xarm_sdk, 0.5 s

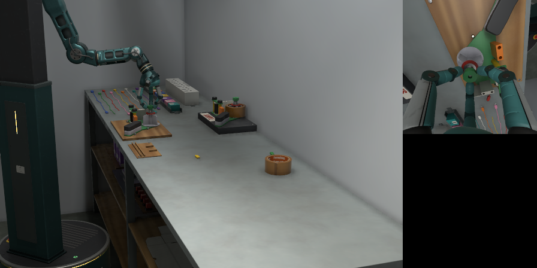R 263 -402 909, 0 0 -100, 6 100 0, 32, tips 0 -24 152, 21 12 153, -21 12 153. Base. Camera -2023 -1818 1526, 86 43 -27, 45 -89 0
arm.set_servo_cartesian([263.5, -401.6, 909.1, -180.0, 0.2, 176.8])
arm.set_gripper_position(184)
arm.move_thumb(0.0, -24.5, 152.1)
arm.move_index(21.4, 12.4, 152.9)
arm.move_middle(-20.6, 11.9, 152.5)
base.move(0.0, 0.0, 0.0)

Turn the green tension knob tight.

arm.set_servo_cartesian([262.1, -401.3, 907.3, -180.2, 0.2, 175.9])
arm.set_gripper_position(64)
arm.move_thumb(0.0, -19.3, 152.1)
arm.move_index(18.3, 10.2, 152.6)
arm.move_middle(-15.2, 8.4, 152.6)
base.move(0.1, 0.0, 0.0)
